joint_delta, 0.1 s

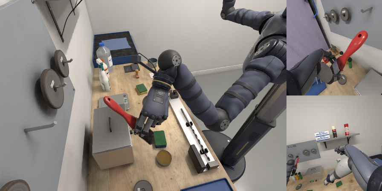R joints 82 35 -17 113 -94 79 -114, 438 -85 705, 1 85 -52, 89 23 39, 96, tips 15 -12 123, 21 106 124, 4 106 125, -13 107 122, -28 104 102. L joints 25 51 27 100 -13 -115 71, 379 708 395, 26 30 -92, 47 -87 -15, 43, tips 16 -17 124, 24 -77 125, 7 -74 125, -10 -43 56, -22 -42 51. Torso joints 892. Camera 209 933 792, 41 -60 -69, -84 -54 -3

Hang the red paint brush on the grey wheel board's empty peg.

R503499499500500501502500 L584499488421436502504485t504465489i497521495m499516495r500500500l501501501 T499
